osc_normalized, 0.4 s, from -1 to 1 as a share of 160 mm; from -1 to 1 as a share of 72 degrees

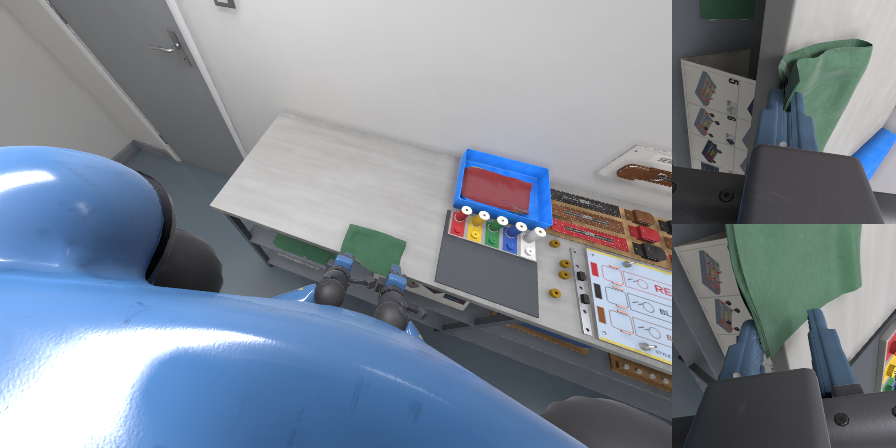R 349 -75 841, 72 0 -70, 70 0 72, 37. L 348 78 841, 72 0 -70, 70 0 72, 3. Base. Camera 90 23 1564, 44 17 -88, 36 -93 0

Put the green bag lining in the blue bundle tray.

[-0.017, -0.003, -0.019, -0.001, -0.002, -0.001, 0.99, -0.018, 0.003, -0.016, 0.000, 0.000, 0.000, 1.00, 0.000, 0.000, 0.000]
